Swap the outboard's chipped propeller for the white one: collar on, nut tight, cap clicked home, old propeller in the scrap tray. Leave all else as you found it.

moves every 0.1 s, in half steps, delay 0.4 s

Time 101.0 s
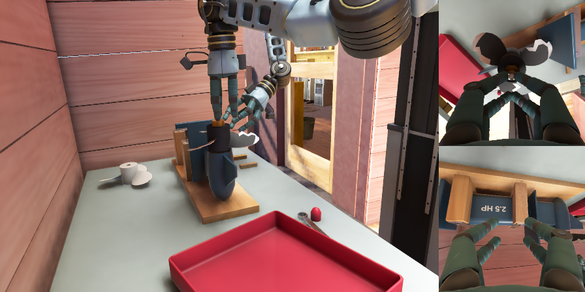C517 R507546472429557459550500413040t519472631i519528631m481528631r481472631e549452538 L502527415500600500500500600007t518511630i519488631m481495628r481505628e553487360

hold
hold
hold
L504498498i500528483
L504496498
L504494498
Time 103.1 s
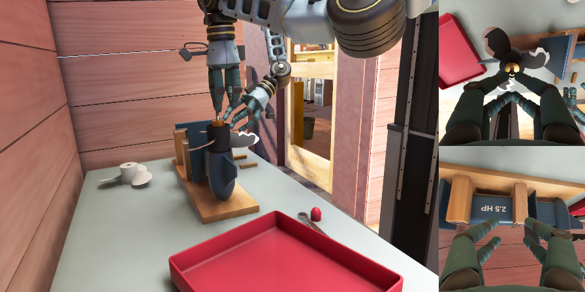C517 R507546472429557459550500413040t519472631i519528631m481528631r481472631e549452538 L502522416500600500480500598006t518511631i519488631m481495628r481505628e553487363

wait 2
R502496498500498500500
R502494494
R501488486500494500500
R503482480498490500500
R502476472498486500500
R502470466498482500500
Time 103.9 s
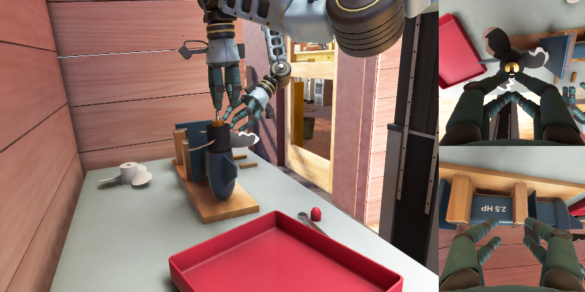C517 R507546472429557459550500413040t519472631i519528631m481528631r481472631e549452538 L502522416500600500480500598006t518511631i519488631m481495628r481505628e553486363

R501466460500478500500e500478502 Le498500502
R505462454502474500500e494476500
R510462449502470500500e490474499
R514460443500466500500e486472497
R516462443500466502500e482476495
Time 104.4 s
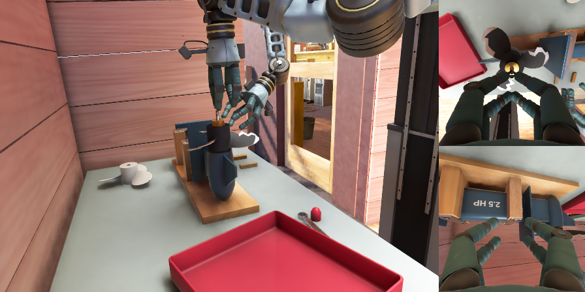C517 R507542468432557454556499417040t519472631i519528631m481528631r481472631e550450539 L502522416500600500480500598006t518511631i519488631m481495628r481505628e553486363

R518466445500468502500e479480493
R520472450500472502500e479484493 Lt501483492i499529483
R519478461498478500500
R514484473498484500500
R509490483
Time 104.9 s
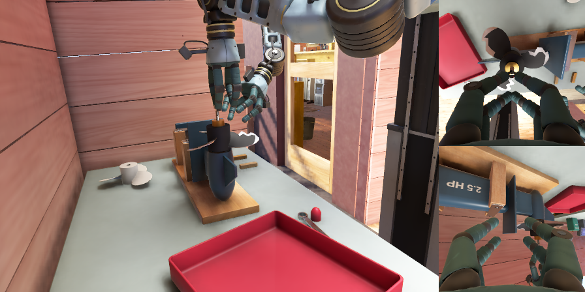C517 R509535458443558442571500430040t519472631i519528631m481528631r481472631e549445538 L502522416500600500480500598006t518511631i519488631m481495628r481505628e553486363

hold
hold
hold
hold
hold
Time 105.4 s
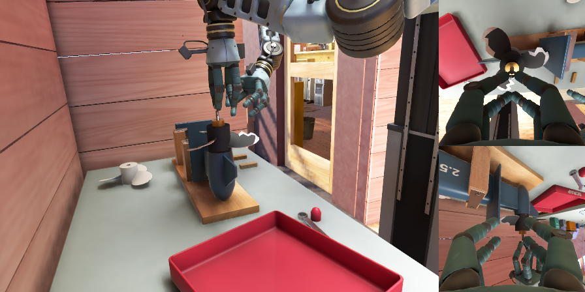C517 R512531451452557434581500441040t519472631i519528631m481528631r481472631e546442537 L502522416500600500480500598006t519511631i519488631m481495628r481505628e553486363

Re508506503 Le498498502
hold
Re517510507 Le498498502
hold
Re517510507
hold
Re514508505 Le498498502
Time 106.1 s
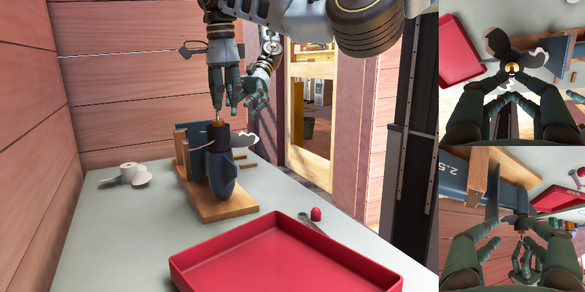C517 R512531451452557434581500441040t519472631i519528631m481528631r481472631e547443538 L502522416500600500480500598006t519511631i519488631m481495628r481505628e553486363

hold
R502500498e514508505 Le500498502
Re514506503
R496494498 L504496496
R488486499 L504490494
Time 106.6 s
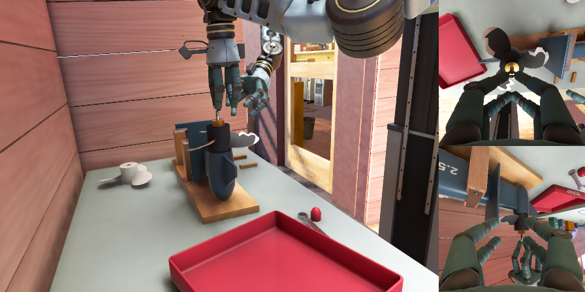C517 R512531451452557434581500441040t519472631i519528631m481528631r481472631e550444539 L502522416500600500480500598006t519511631i519488631m481495628r481505628e553486363

R470470500500498500500 L503484480
R448450502 L503480458
R432430499502496500500 L505480429e506504447
R423414490502494500500 L509484401e515508427
R426410471500492502500 L515488379e524510410
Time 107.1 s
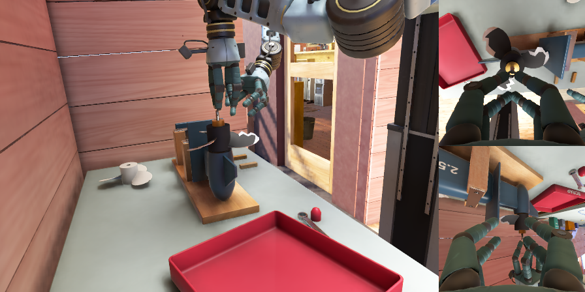C517 R511530451452557434581500441040t519472631i519528631m481528631r481472631e552445539 L502521416500600500480500598006t519511631i519488631m481495628r481505628e553487363

R440420444498492502500e461484487 L523490368t499483492i501529482e528500390
R464446414498490502500e451528484 L528490366e529482374
R488478393498492502500 L534490365e534464361
R512508387498494500500 L541492367e542450359
R530532392500494500500 L547492368e555454372
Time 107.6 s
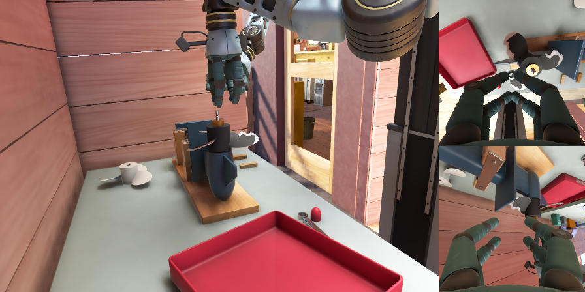C517 R498518450454558433583500444040t519472631i519528631m481528631r481472631e553438539 L502518402500600500480500598006t519511631i519488631m481495628r481505628e555488352

R537546401 L553492370e570466389
R532552411500496500500 L559492371e581474404
R519552426 L561492371
R504546442500498500500 L563494373
R495540456 L565494375
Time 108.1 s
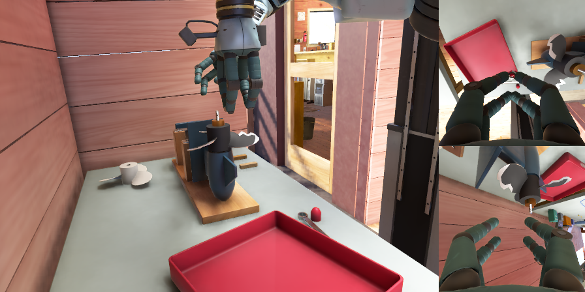C517 R494514431457557430585500448040t519472631i519528631m481528631r481472631e546456536 L508517375499600500480500598006t518511631i519489630m481495628r481505628e563482325

R492530471 L567494377
R493522480 L568494381
R495514488 L568494389
R497508492 L561494403
L549496426
